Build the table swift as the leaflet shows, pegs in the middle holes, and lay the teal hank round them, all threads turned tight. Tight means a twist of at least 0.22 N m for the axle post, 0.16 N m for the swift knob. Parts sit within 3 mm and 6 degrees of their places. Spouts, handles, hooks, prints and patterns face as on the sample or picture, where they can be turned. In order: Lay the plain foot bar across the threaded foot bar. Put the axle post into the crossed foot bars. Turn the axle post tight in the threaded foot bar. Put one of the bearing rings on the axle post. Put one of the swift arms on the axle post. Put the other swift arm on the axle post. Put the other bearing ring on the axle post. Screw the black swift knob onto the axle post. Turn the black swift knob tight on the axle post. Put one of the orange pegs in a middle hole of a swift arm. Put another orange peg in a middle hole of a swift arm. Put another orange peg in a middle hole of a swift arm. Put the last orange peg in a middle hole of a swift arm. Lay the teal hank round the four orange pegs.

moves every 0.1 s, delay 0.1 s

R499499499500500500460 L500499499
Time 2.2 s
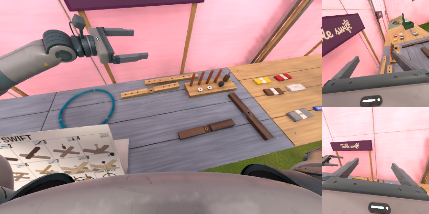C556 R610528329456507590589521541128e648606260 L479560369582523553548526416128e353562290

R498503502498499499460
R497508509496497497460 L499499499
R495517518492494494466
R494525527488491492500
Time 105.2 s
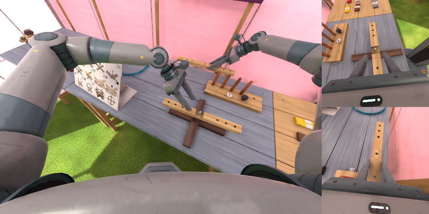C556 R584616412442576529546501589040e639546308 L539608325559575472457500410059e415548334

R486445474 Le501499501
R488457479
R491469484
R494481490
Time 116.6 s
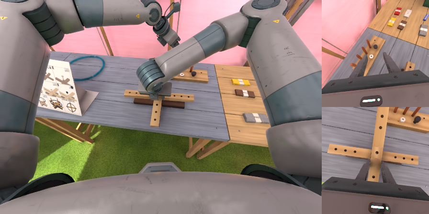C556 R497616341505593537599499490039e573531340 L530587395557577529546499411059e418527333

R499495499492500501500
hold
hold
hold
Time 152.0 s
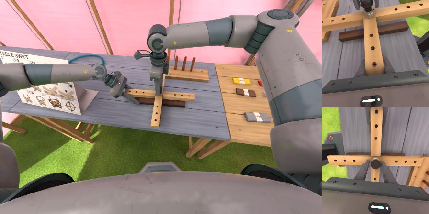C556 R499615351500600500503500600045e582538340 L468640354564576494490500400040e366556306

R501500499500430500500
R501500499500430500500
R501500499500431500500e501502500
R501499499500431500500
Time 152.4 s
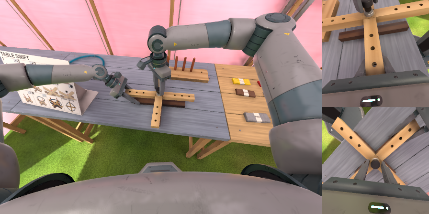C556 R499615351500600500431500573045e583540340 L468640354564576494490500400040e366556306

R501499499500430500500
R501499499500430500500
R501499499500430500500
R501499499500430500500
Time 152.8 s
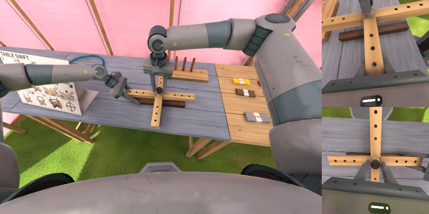C556 R499615351500600500401500514045e583540340 L468640354564576494490500400040e366556306

R501499499500430500500
R501499499500430500500
R501499499500432500500e499501500
R501499499500442500500
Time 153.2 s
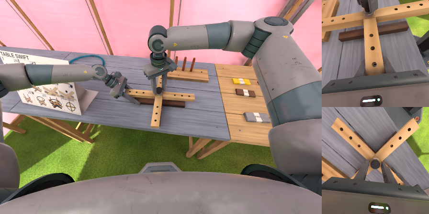C556 R499615351500600500426500432045e583542340 L468640354564576494490500400040e366556306

R501499499500455500460
R501499499500473500460
R501499499500488500462
R501499499500499500500
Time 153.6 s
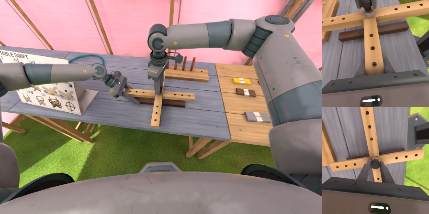C556 R499614351500600500464500407034e583541340 L468639354564576494490500400040e366555306

R501499499500509500500
R501499499500527500500
R501499499501547500500
R501499499501561500500
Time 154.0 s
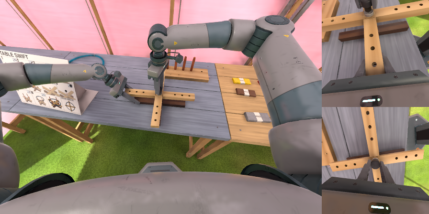C556 R499614351500600500452500412034e583541340 L468639354564576494490500400040e366555306

R501499499500567500500
R501499499500569500500
R501499499500570500500e499495500
R501499500500570500500
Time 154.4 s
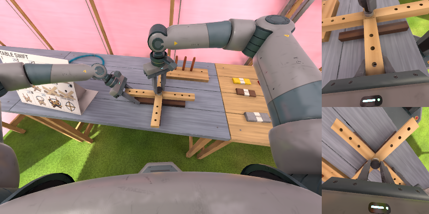C556 R499614351500600500409500458034e583541340 L468639354564576494490500400040e366555306

R501499500500570500500
R501499500500570500500
R501499500500570500500
R501499500500570500500
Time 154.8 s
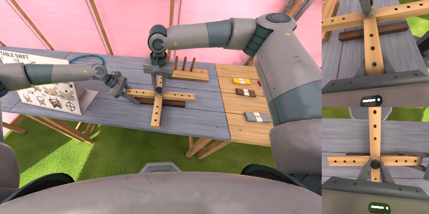C556 R499615351500600500410500543034e583540340 L468640354564576494490500400040e366556306

R501499500500570500500
R501499499500570500500e499495500
R502499499500570500500
R502499499500570500500
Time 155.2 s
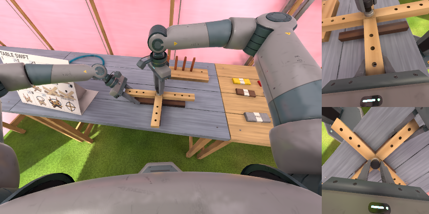C556 R499615351500600500466500594034e583539340 L468640354564576494490500400040e366556306

R502499499500570500500
R502499499500570500500
R502499499500570500500 L501499499
R502499499500570500500e497495500
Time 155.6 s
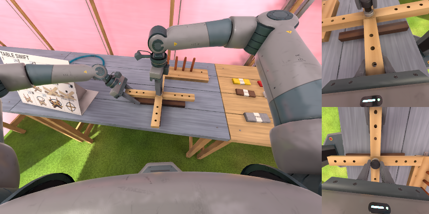C556 R499615351500600500542500591034e583538340 L468640354564576494490500400040e366556306

R502499499500570500500
R501499499500570500500
R501499498500570500500
R501500498500570500500
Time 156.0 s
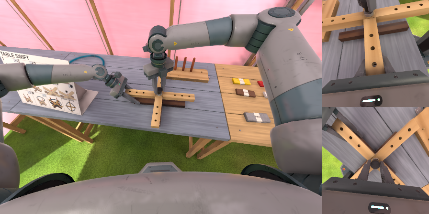C556 R499615351500600500594500535034e582536340 L468640354564576494490500400040e366556306

R501500498500570500500e497495500
R501500498500570500500
R501500498500570500500
R501500498500570500500
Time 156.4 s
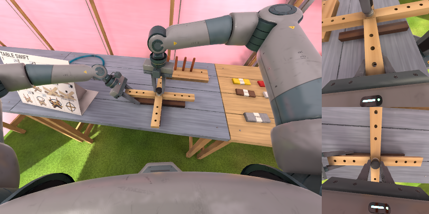C556 R499616351500600500591500459034e582534340 L468640354564576494490500400040e366556306

R501500498500568500500
R501499498500558500500
R501499498500545500500e497496500
R501499498500528500500
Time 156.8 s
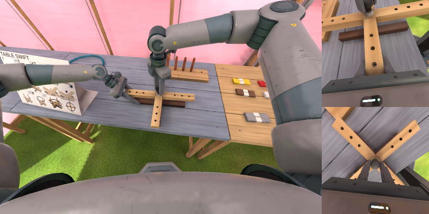C556 R499616351500600500542500409034e582533339 L468640354564576494490500400040e366556306

hold
hold
hold
hold
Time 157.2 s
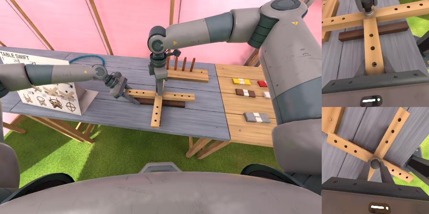C556 R499616351500600500525500403034e582532339 L468640354564576494490500400040e366556306

hold
R501499499500499500511
R501499499500498500500
R501499499500495500500
R501499499500489500500
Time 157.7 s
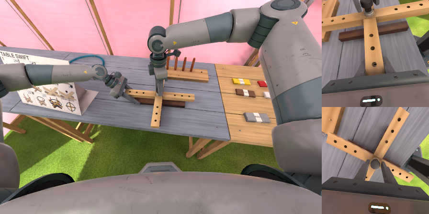C556 R499616351500600500525500403045e582532339 L468640354564576494490500400040e366556306

R501499499500472500500
R501499499500454500500
R501499499500440501500
R501500499500433501500
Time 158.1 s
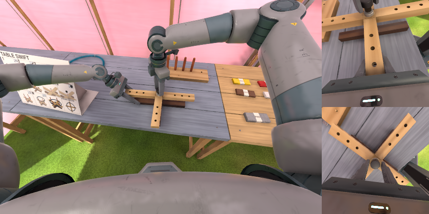C556 R499616351501600500556499417045e582534340 L468641354564576494490500400040e366556306

R501500499500431500500e500506501
R501499499500430500500
R501499499500430500500
R501499499500430500500
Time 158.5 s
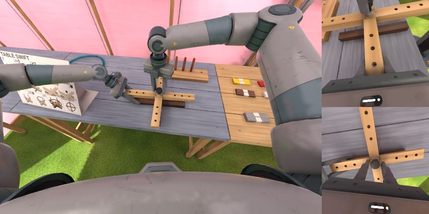C556 R499616351501600500598499479045e582536340 L468641354564576494490500400040e366556306

R501499499500430501500
R501499499500430501500
R501499499500430500500e501504500
R501499499500430500500
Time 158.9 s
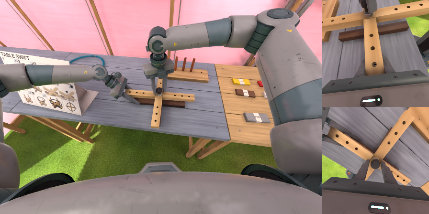C556 R499616351500600500584500554045e583538340 L468641354564576494490500400040e366556306

R501499499500430500500
R501499500500430500500
R501499500500430500500
R501499499500430500500e501503500
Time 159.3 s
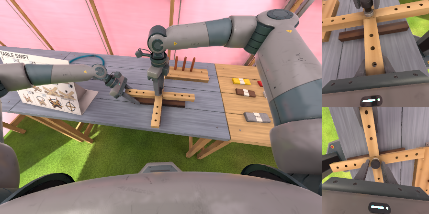C556 R499615351501600500531500595045e583538340 L468640354564576494490500400040e366556306

R501499499500430500500
R501499499500430500500
R501499499500430500500
R501500499500430500500
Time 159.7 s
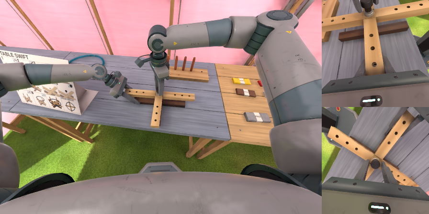C556 R499615351500600500447500585045e583539340 L468640354564576494490500400040e366555306

R501500499500430500500
R501500499500430500500e498504501
R500499499500430500500
R500498499500430500500
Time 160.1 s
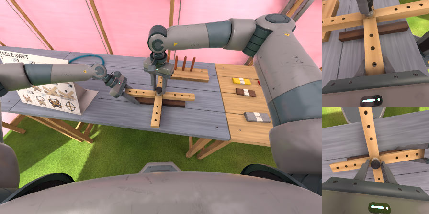C556 R499616351500600500403500523045e583541340 L468640354564576494490500400040e366556306

R500499499500430500500
R501499499500430500500
R501499499500430500500
R502499499500432500500
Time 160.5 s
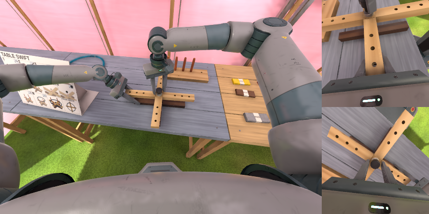C556 R499616351500600500410500456045e583543340 L468641354564576494490500400040e366556306

R501499499500442500500e499501500
R501499499500455500460
R501499499500473500460
R501499499500488500460
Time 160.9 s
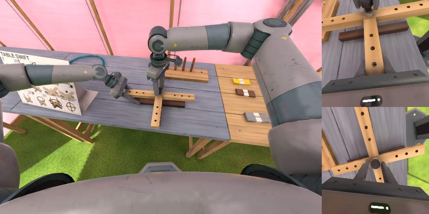C556 R499615351500600500462500408035e583542340 L468640354564576494490500400040e366556306

R501499499500499500500
R501499499500509500500
R501499499500527500500
R501499499500547500500
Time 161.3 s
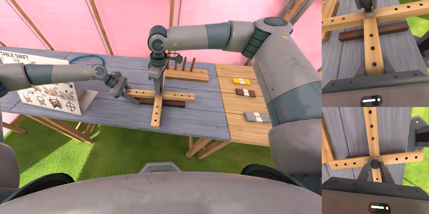C556 R499615351500600500462500407034e583542340 L468640354564576494490500400040e366556306

R501499499500561500500
R501499499500567500500
R501499499500569500500e499496500
R501499499500570500500
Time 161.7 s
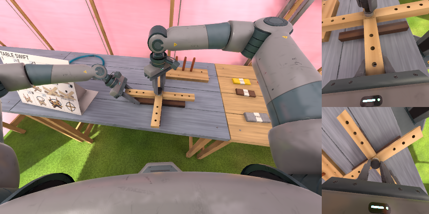C556 R499615351500600500414500449034e583542340 L468640354564576494490500400040e366556306

R501499499500570500500
R501499499500570500500
R501499499500570500500
R501499499500570500500
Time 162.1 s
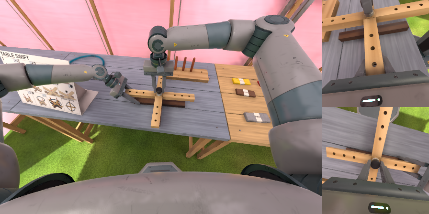C556 R499616351500600500401500514034e583541340 L468640354564576494490500400040e366556306

R501499499500570500500e498496500
R501499499500570500500
R501499499500570500500
R501500499500570500500
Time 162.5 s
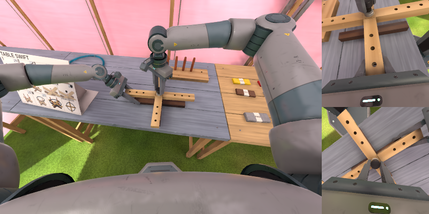C556 R499615351500600500440500580034e583540340 L468640354564576494490500400040e366556306

R501500499500570500500
R501500499500570500500
R501500499500570500500e498495500
R501500499500570500500
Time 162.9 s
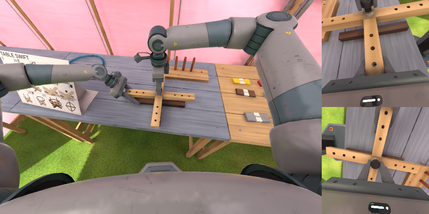C556 R499615351500600500523500597034e583539340 L468640354564576494490500400040e366556306

R501500499500570500500
R501500499500570500500
R501500499500570500500
R501500499500570500500
